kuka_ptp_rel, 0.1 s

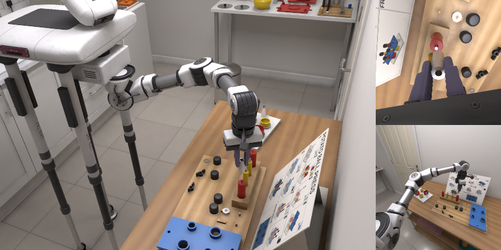R joints -17 109 86 72 73 99 4, 799 -209 198, 0 0 -100, -87 -50 0, 18. Torso joints 606. Base. Camera 1005 -1051 967, -34 74 -58, 92 38 -6

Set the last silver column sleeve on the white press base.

PTP_REL {A1 -3.81, A2 -0.17, A3 -1.72, A4 3.18, A5 -0.06, A6 0.62, A7 0.24}
GRIP(8.7)
